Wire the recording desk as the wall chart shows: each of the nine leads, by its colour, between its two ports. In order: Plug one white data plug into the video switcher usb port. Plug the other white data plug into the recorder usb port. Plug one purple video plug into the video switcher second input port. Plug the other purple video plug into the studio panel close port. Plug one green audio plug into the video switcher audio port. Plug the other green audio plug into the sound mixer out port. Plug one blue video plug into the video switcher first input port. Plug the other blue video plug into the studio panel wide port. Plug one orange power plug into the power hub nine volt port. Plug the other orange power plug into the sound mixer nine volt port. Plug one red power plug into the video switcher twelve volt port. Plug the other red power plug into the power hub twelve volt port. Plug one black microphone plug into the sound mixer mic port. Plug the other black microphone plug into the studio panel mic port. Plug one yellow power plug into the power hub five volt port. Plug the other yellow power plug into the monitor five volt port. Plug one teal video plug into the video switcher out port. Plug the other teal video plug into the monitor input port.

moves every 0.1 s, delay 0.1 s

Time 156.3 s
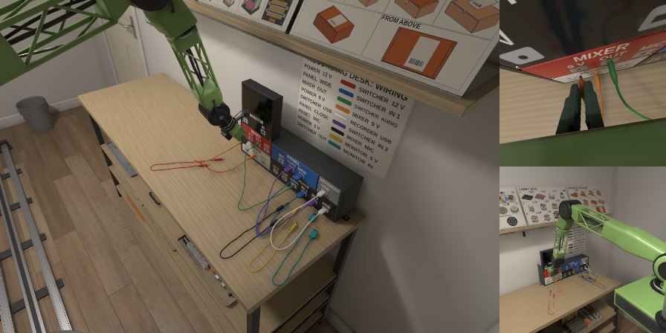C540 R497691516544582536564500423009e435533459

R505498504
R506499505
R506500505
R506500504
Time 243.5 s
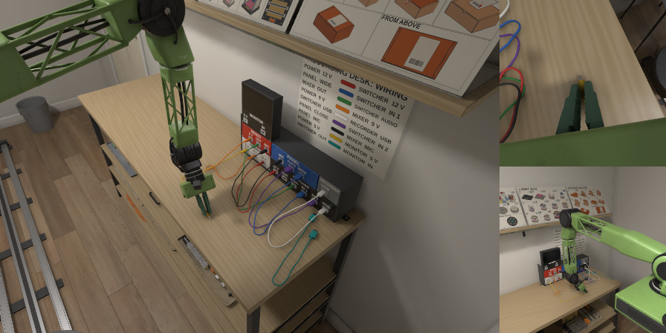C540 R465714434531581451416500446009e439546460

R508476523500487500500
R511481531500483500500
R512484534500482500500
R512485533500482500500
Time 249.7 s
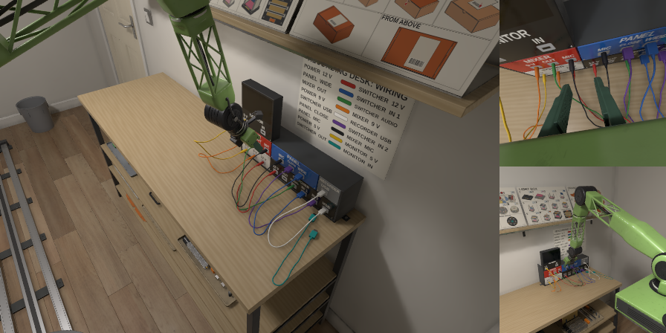C540 R508673481543581540568500427051e449513433

hold
hold
hold
hold
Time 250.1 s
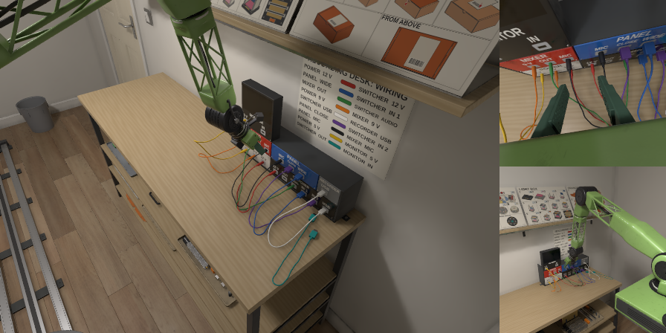C540 R508673481543581540568500427051e449513433

R500500500
hold
B500500496
B500500483
B500500465
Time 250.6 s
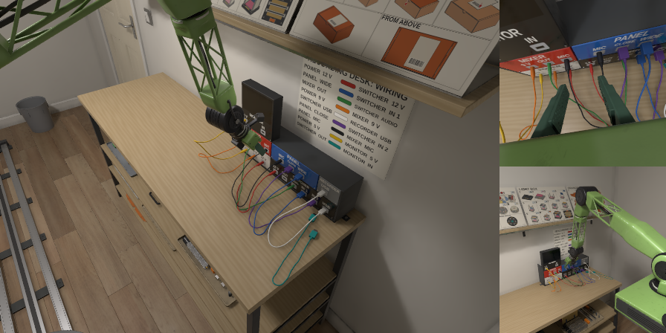C540 R511673477544581539567500425051e451513430

B500500450
B500500442
B500500442
B500500449
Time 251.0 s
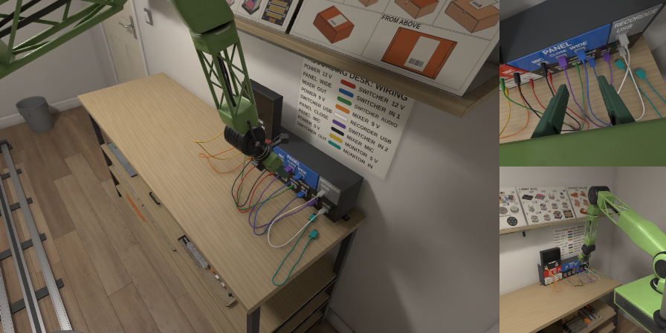C540 R533673440549581531553500415051e465513404

B500500462
B500500480
hold
hold
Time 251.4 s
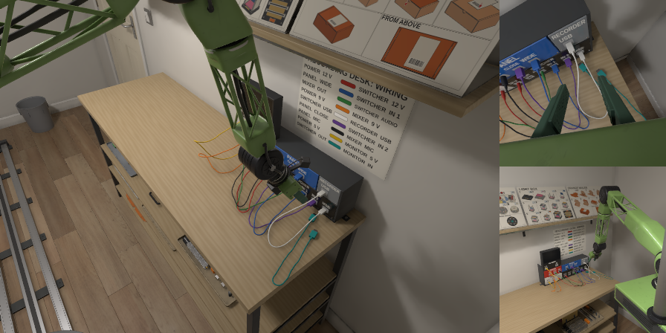C540 R540673423551581528547500412051e470513392

hold
hold
hold
hold
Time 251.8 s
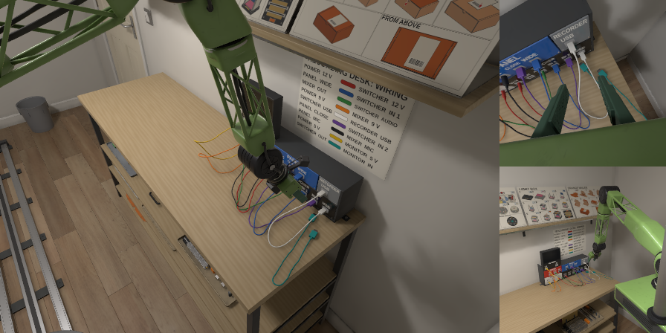C540 R540673424551581528547500412051e470513393

R500511493500497500500
R500523485500493500500
R502533478501490500500
R501537476501487499500
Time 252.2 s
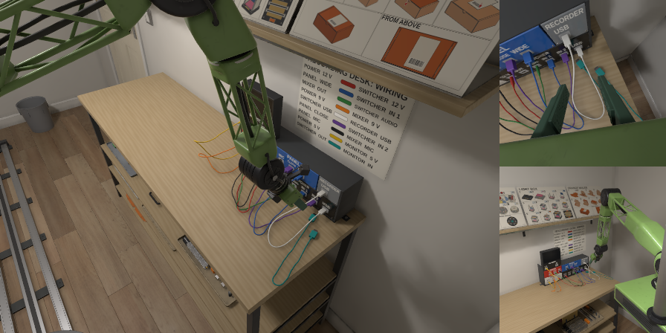C540 R540682418549581533555500417051e475521387

R500539474501486499500
R500539474501485499500
R500539474500486499500
R500538475500487499500
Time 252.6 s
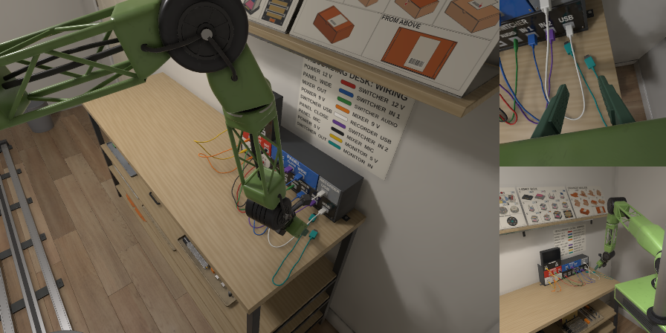C540 R540700406542580543572500431051e484537373

R499532479501490500500
R499524484501493500500
R500516492500496500500
R500512498
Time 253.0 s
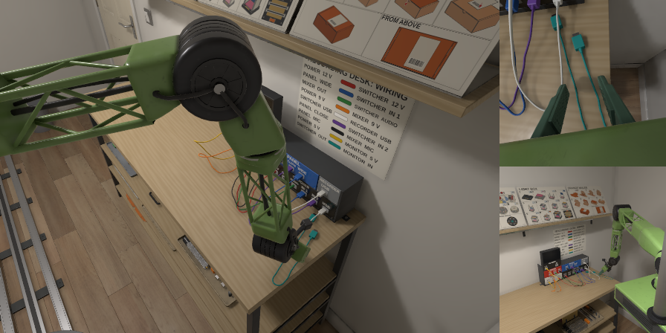C540 R540711399536580548580500440051e488549364

R500507500
R500503500500500500481
R501502501
R501503501500500500460
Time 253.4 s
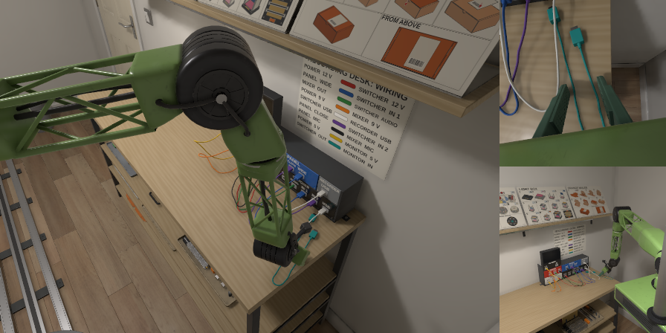C540 R540713400536580548580500440036e489551364

R501503501500500500464
R501503502
R501502502
R501502501
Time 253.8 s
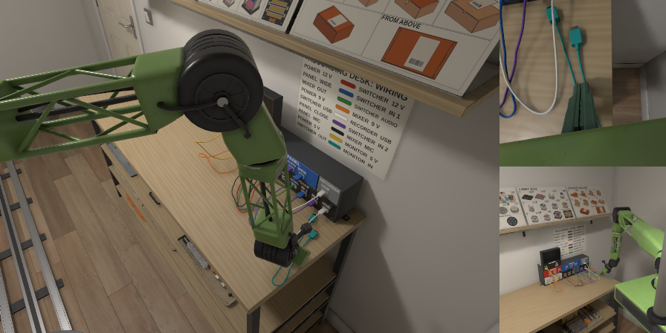C540 R541715400536580548580500440000e489552365

hold
hold
R498496499
R497491497500500500540
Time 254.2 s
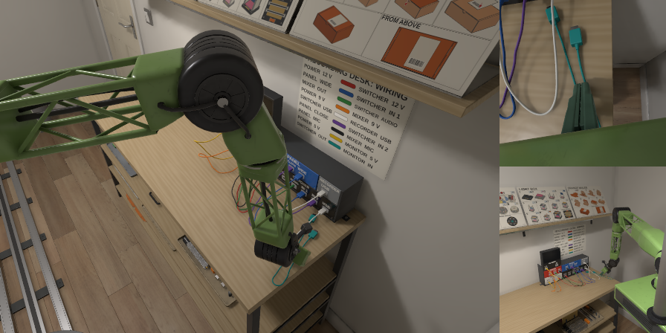C540 R541714400536580548580500440000e489551365

R498493498500500500540
R499498499500500500540
R500500500500500500535
hold
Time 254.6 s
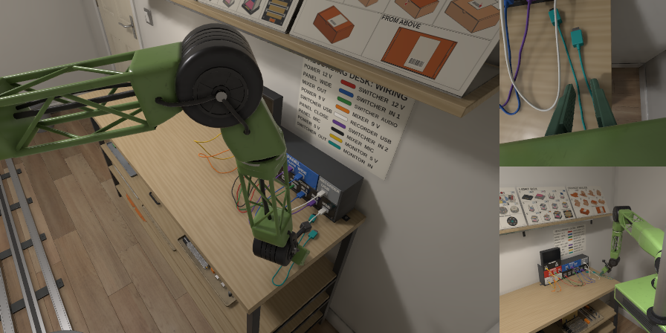C540 R540712400536580548580500440041e488550364

hold
hold
R500502500
R500504500
R500505500
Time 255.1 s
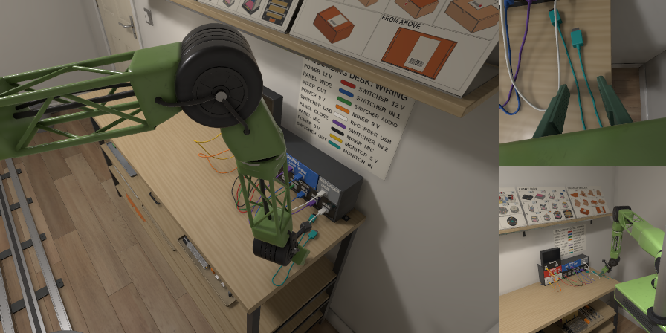C540 R540713400536580548580500440048e489550364

R500504500500500500460
R501504502500500500460
R503505503500500500460
R502504502500500500467
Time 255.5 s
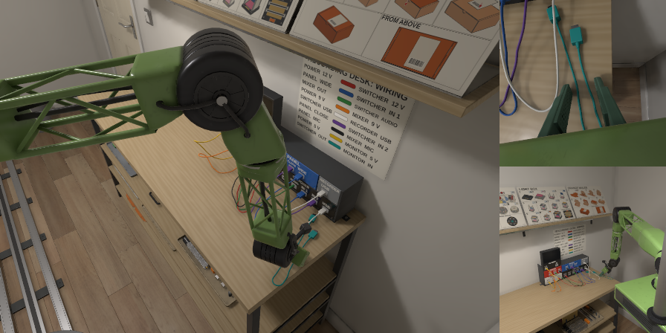C540 R540714400536580548580500440027e489552365

R501503501
hold
hold
hold
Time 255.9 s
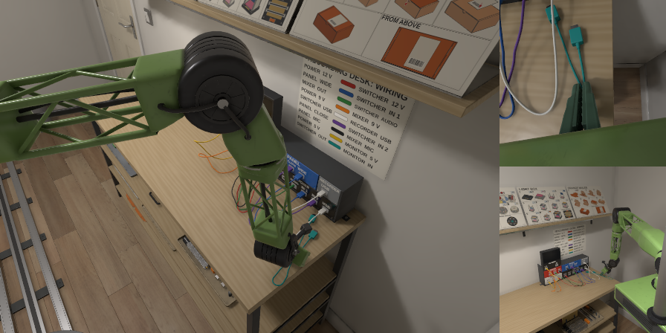C540 R541715400536580548580500440002e489553365

hold
hold
R493499494500503500500
R487498487500506500500
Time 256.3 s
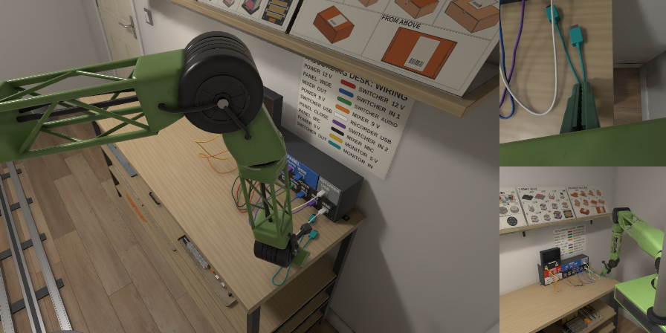C540 R540715400536580548580500440002e489552365

R485497485500507500500
R485498484500508500500
R482498482500509500500
R479498479500511500500
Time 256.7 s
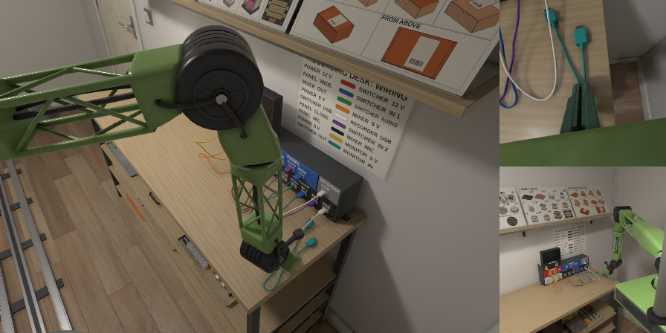C540 R533714393542580544572500430002e489549362

R477500477500513500500
R476501476500513500500
R475500476500513500500
R475500476500514500500
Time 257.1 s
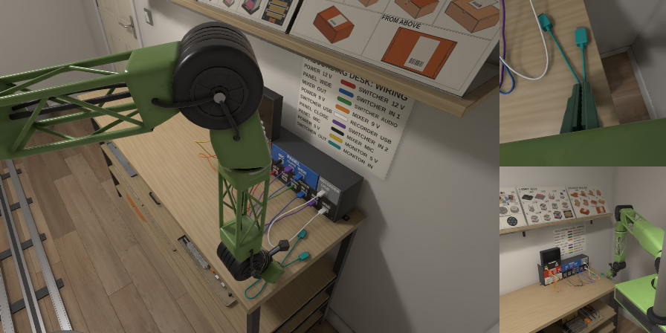C540 R523714382550579535557500418002e489548359

R473501479499515500500
R470501483499515500500
R467501494500516500500
R466501505500516500500
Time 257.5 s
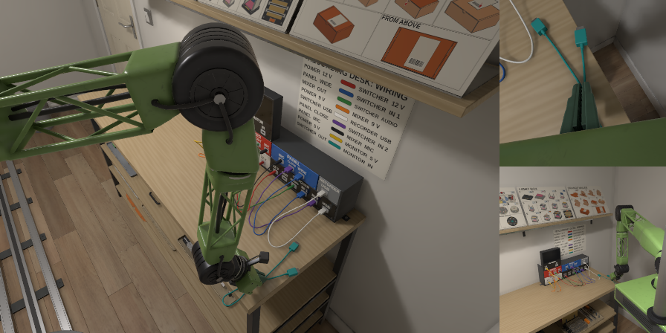C540 R510714374556580523537500407002e489549363

R468501517499516500500
R471501525500517500500
R473502529500517500500
R474502530500517500500
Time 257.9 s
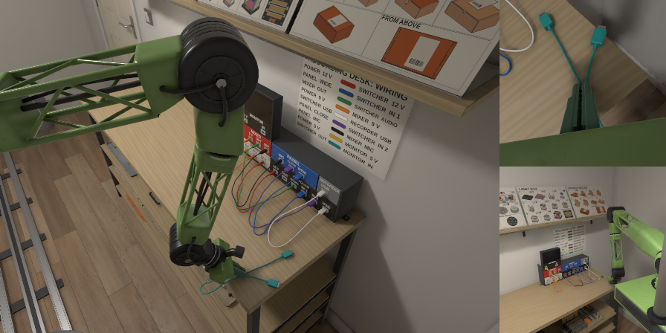C540 R497714381560579508513501401002e484552387

R474501530500516500500
R474501530499515500500
R476501527499513500500
R481501522500510500528
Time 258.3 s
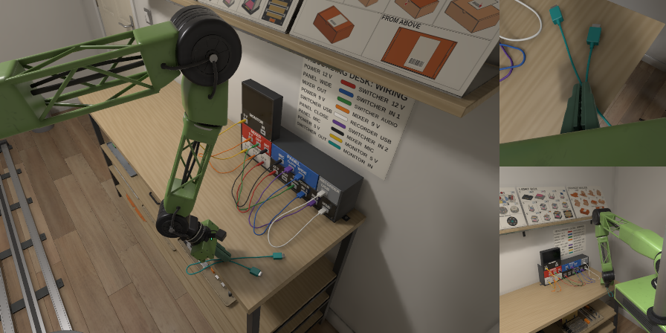C540 R485715394560579494489500401001e473553414

R489501512500506501500
hold
R500500501500500500500
hold
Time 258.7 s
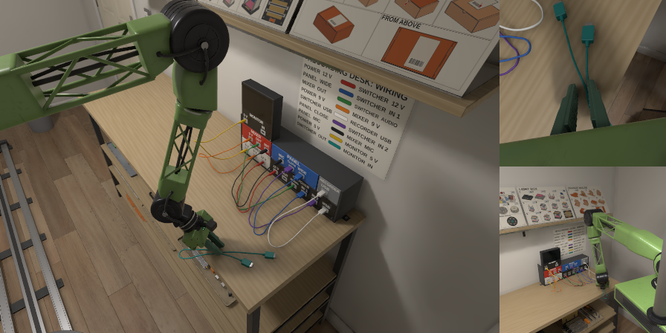C540 R481714398559580489482500402029e470552420

hold
R501500499
R504490499
R510479498
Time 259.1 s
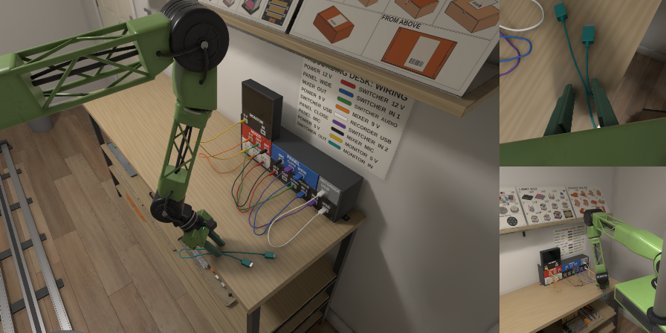C540 R481713398560580489482500402030e470550419

R523479495
R537486493
R545492491
R547492491
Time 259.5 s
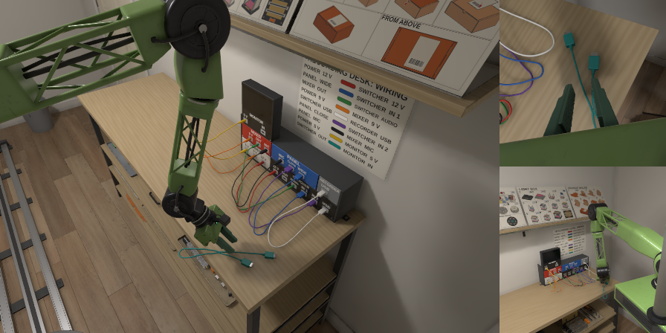C540 R496706395559580489482500402030e473541409

R546494491
R545495491
R537495492
R527496495
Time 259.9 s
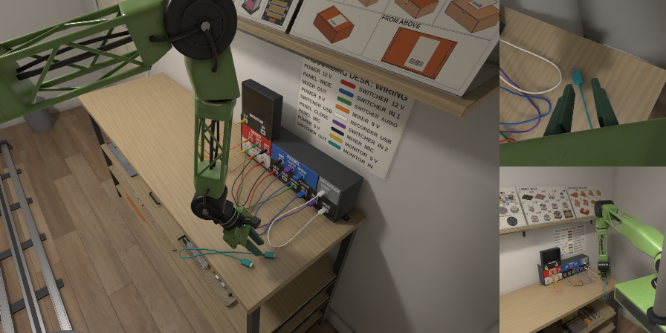C540 R515703392559580489482500402030e477537398

R514498498
R505499499
hold
hold
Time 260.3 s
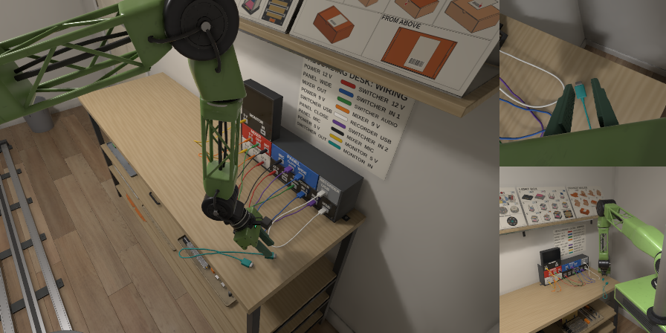C540 R519703391559580489482500402030e477537396

R499509505500498500500
R499518509500497500500
R499520508500497500500
R500518505500497500500
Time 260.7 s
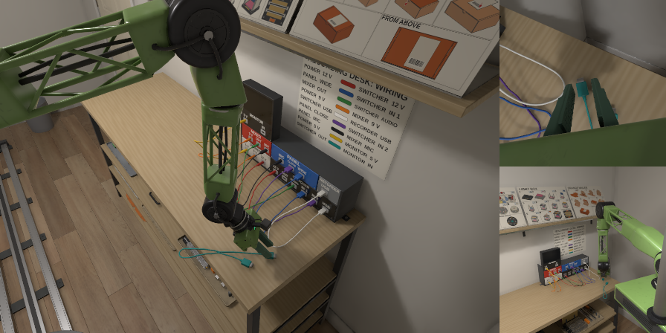C540 R519709394560580491485500401030e478543398

R500515502
R500512501
R499507501
R500503500
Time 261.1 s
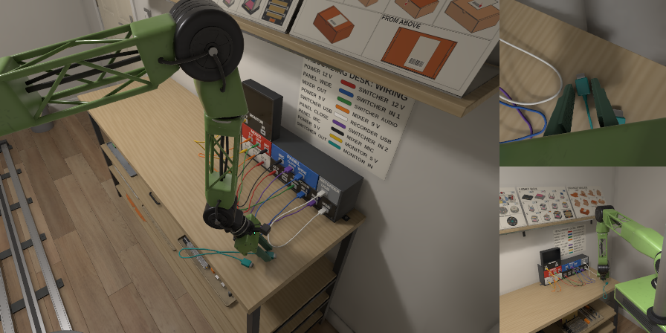C540 R519714395560580492487500401030e479548399

hold
hold
R500500500500500500471
hold
hold
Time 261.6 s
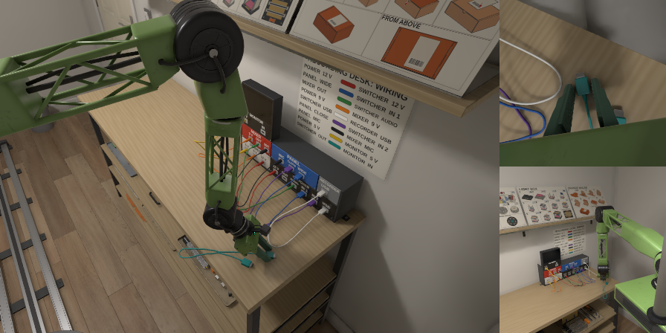C540 R519714395560580492487500401029e479548399

hold
hold
hold
R499493501500499500500
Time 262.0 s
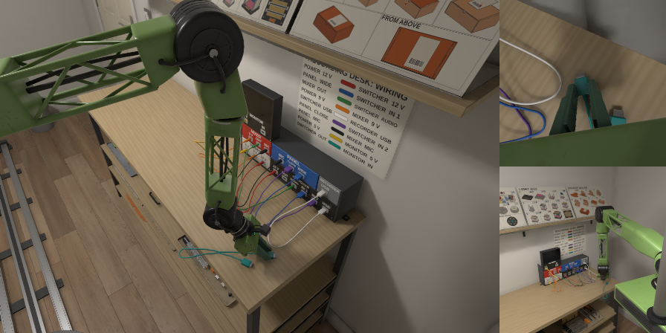C540 R519714395560580492487500401020e479548399

R497480504500498500500
R492468510500496500500
R487462518500493500500
R484460524500491500500
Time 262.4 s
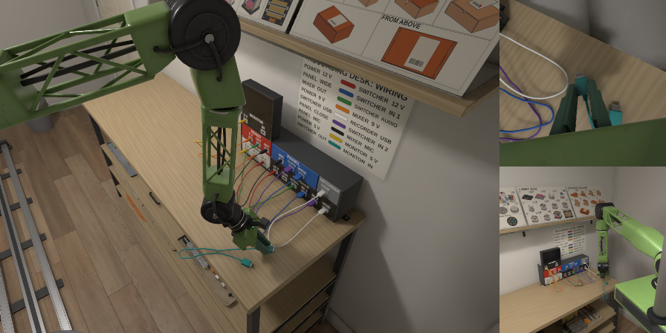C540 R516704398560580495492500400020e475536401

R483459527500490500500
R484461532500489500500
R488465538500488501500
R493471544500488501500
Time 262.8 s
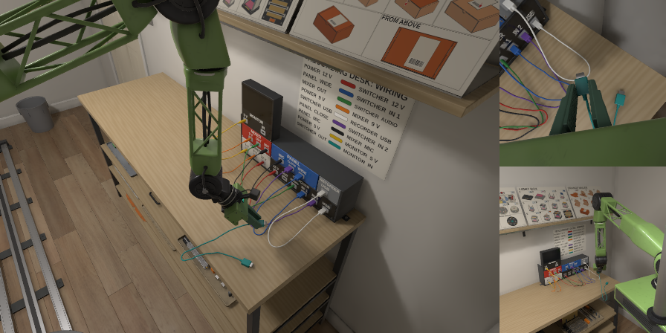C540 R509686411560580505508500400020e466518407

R499478548500488500500
R504486552500488500500
R509494553500488500500
R512499552501487500500
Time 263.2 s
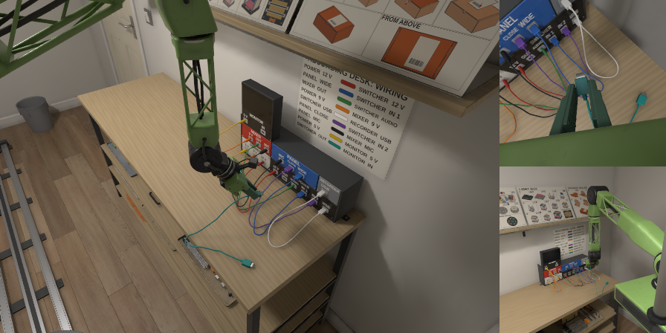C540 R508678433558580515526499404020e458513417

R514505552501487500500
R516512549501488500500
R517520546500488500500
R518529538500488499500
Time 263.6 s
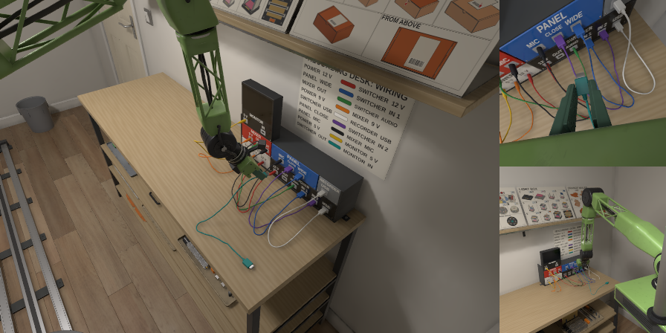C540 R515681456554580526544500410020e457520425

R519537530501489499500
R519542524501489500500
R519544519501490500500
R519537516501492500500
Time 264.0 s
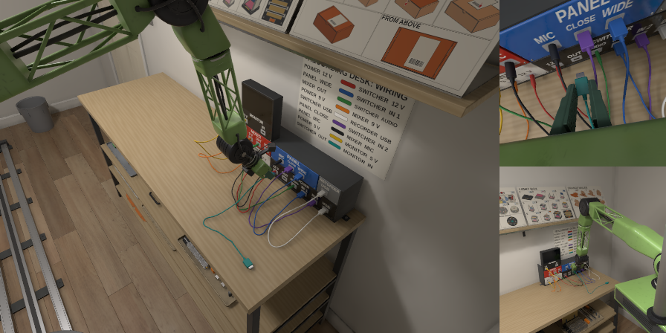C540 R522696468549580534557500418020e461534427

R518526514500495500500
R514515510
hold
hold
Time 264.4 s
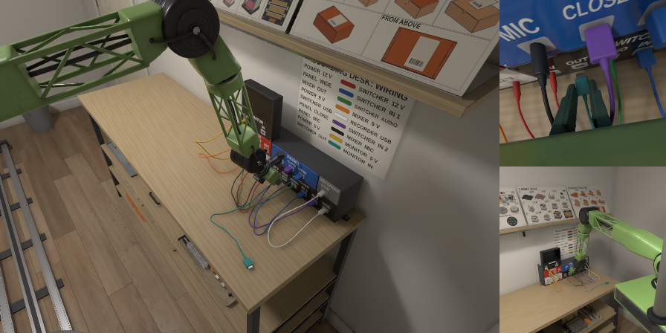C540 R529708475546580538564500423020e465549428

hold
hold
hold
R501500500
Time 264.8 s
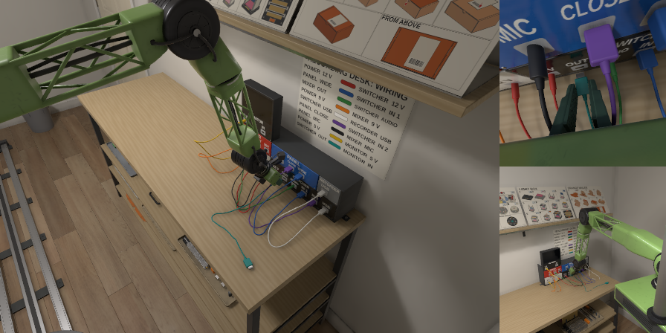C540 R529708475547580538564500423020e465549428

hold
R500501499
hold
R500500500
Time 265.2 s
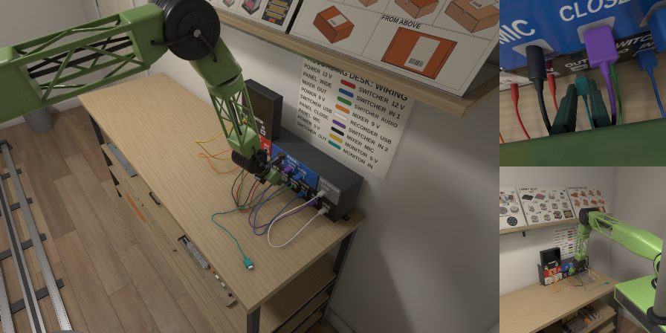C540 R529708474547580538564500423020e465550428

hold
R502500502
R505500504
R506500505
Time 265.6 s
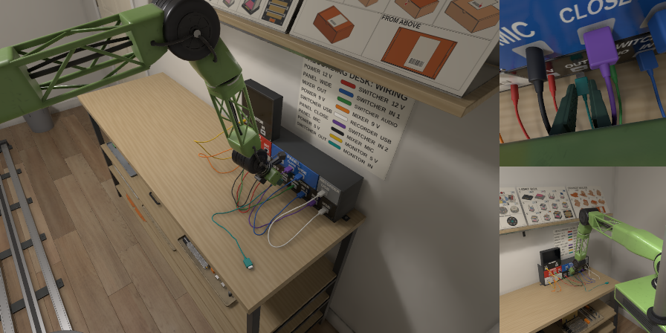C540 R531708475546580538564500423020e465550428

R506500505
R506499505
R506499505
R507499506501500499500
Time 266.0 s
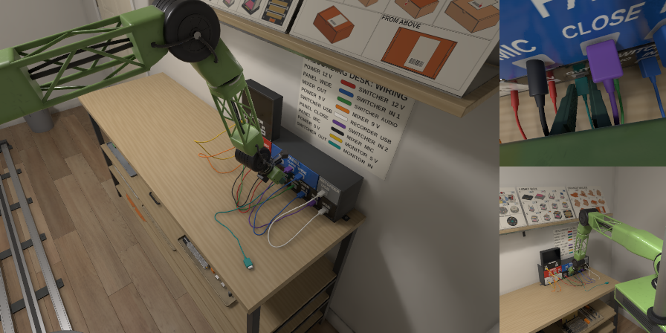C540 R532708477546581537564500423020e465551429

R507499506
R506499505
hold
R501499501
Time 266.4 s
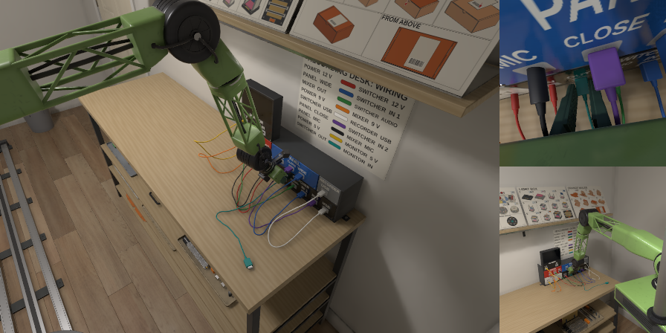C540 R533708477546581538563500423020e465551429

R499499499
R498499499
hold
R498499499
